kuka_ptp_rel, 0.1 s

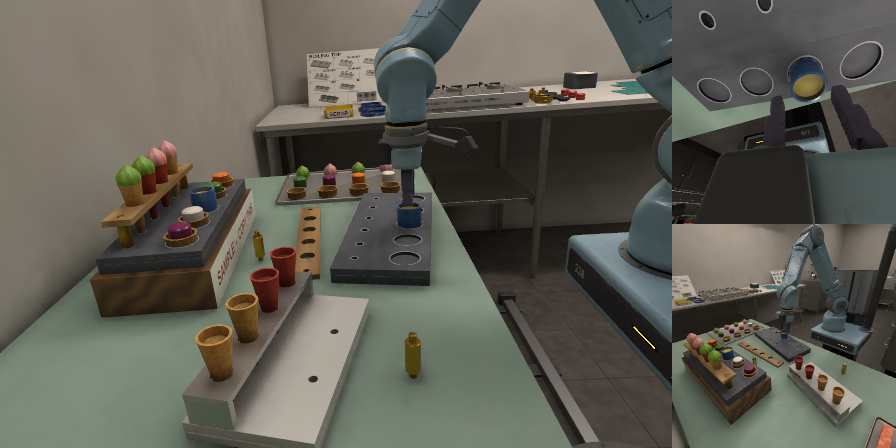R joints 38 26 34 123 -35 44 11, 458 -76 941, -1 0 -100, -16 -99 0, 47. Torso joints 507. Base. Camera 531 637 1186, 6 -93 -37, -100 -3 -8

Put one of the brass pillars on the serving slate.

PTP_REL {A1 -2.17, A2 -0.74, A3 0.39, A4 -0.04, A5 0.57, A6 0.64, A7 1.81}
